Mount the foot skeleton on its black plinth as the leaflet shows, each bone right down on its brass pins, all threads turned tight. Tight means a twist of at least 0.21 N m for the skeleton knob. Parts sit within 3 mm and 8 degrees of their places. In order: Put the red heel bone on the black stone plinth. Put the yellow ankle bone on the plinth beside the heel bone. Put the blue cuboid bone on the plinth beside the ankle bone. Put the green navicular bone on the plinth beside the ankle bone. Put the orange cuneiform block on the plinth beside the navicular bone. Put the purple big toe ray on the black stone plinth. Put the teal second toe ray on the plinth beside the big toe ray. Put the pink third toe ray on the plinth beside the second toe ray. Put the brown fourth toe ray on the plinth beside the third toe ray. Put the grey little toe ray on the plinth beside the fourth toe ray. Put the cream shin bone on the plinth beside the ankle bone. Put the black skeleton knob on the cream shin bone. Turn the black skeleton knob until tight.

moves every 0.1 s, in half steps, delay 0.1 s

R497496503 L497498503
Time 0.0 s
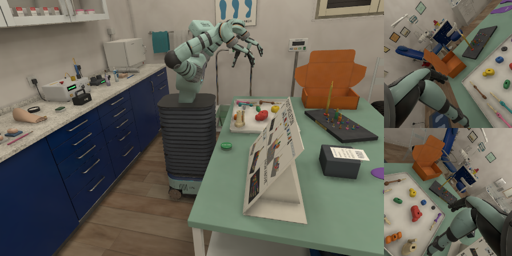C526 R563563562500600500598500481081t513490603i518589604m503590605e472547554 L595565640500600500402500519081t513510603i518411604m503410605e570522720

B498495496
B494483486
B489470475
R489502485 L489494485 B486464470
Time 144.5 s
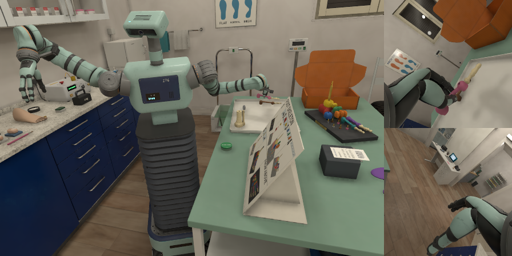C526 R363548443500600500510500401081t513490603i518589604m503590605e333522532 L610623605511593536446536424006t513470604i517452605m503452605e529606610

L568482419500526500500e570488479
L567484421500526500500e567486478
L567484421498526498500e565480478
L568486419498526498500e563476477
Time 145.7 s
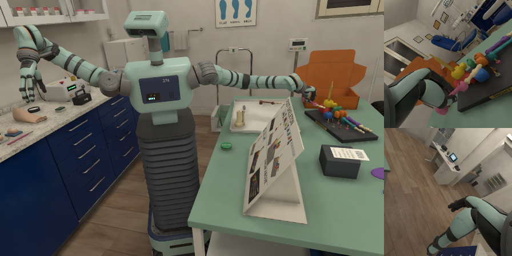C526 R363549443500600500510500401081t513490603i518589604m503590605e333522532 L657617551528593524412535467006t512471604i517453605m503452605e571592589

L567504421498528498500e539474445
L567508421498528498500e537478439
L565512423498526500500e532484431
L559518429498524500500e526488430
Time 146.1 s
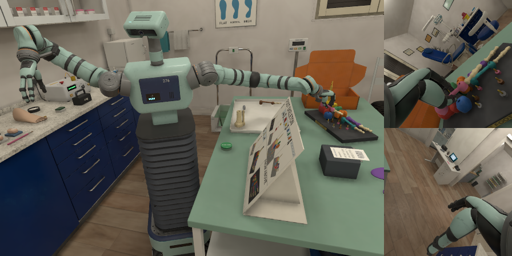C526 R364548443500600500510500401081t513490603i518589604m503590605e334523532 L674619531532593517407535487006t512471604i517453605m503452605e583586571

L551524440497524497500
L539530456497520497500
L527534471498516500500
L513530487498512500500
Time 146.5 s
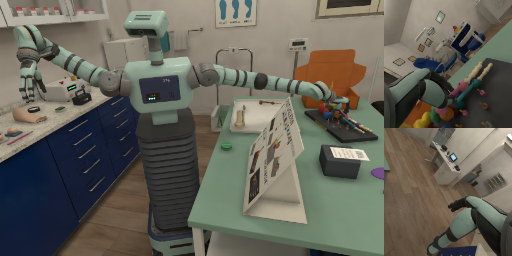C526 R364549443500600500510500401081t513490603i518589604m503590605e333522532 L683625520535593512406535499006t512471604i517453605m503452605e586586560

L503522497498508498500
L498512502
hold
hold
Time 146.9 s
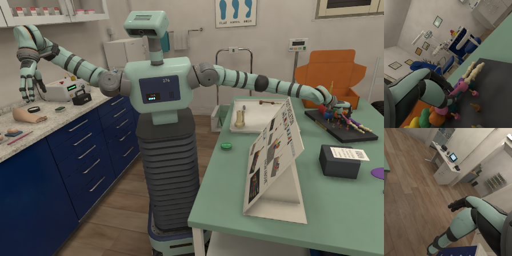C526 R364548443500600500510500401081t513490603i518589604m503590605e333522532 L684629519536593510407536503006t512471604i517453605m503452605e586588557

hold
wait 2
L497496503
L497494505
hold
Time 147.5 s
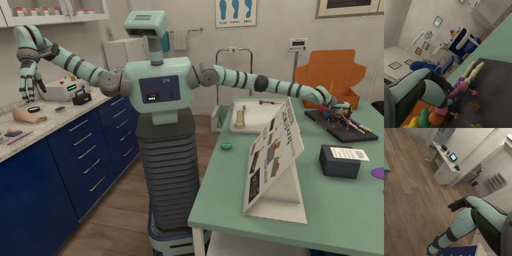C526 R364549443500600500510500401081t513490603i518589604m503590605e333522532 L684629519536593510407536503006t512471604i517453605m503452605e586588558

hold
hold
L498498502500500502500
L498500500497500503500
L498502500495498505500
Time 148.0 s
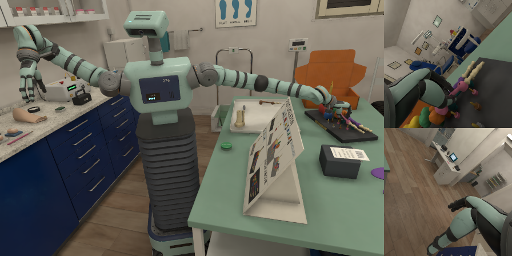C526 R364549443500600500510500401081t513490603i518589604m503590605e333522532 L684630519535593510406535503006t512471604i517453605m503452605e586588558

L498504500495498505500
L500504500497498503500
L500506500
L498506500
